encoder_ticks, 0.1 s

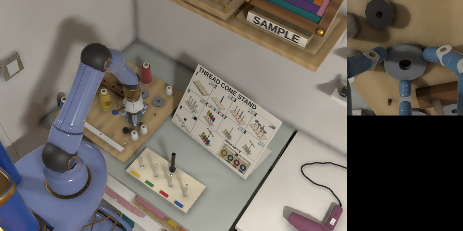R joints -6 40 0 114 0 26 -38, 480 47 29, 1 0 -100, 71 70 1, 53, tips 0 -35 146, 30 18 146, -29 17 146. Torso joints 581. Base. Camera -275 -647 1439, 50 32 -80, 59 -81 4
1975,2504,2047,3342,2049,2341,1614,53,0,-35,146,30,18,146,-29,17,146,581,0,0,2048

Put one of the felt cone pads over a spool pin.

1994,2450,2052,3360,2043,2377,1595,39,0,-30,145,25,14,144,-23,14,145,581,0,0,2048
